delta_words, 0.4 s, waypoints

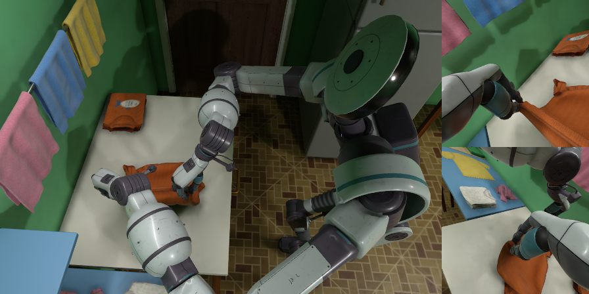R -94 1016 546, 1 100 0, -90 1 -45, 0, tips 22 54 153, 30 74 154, 5 66 155. L -367 1017 544, -17 98 10, 86 20 -47, 0, tips 20 -44 152, 33 -58 154, 7 -54 151. Base. Camera 1963, 1 81 59, 100 -1 0

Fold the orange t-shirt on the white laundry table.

R left 3 down 41 near 41 ccw 1 tipleft 1t503524489i499485494m501491496 L left 2 down 41 near 43 tipaway 0t505477491i496515493m500502499 B500500500
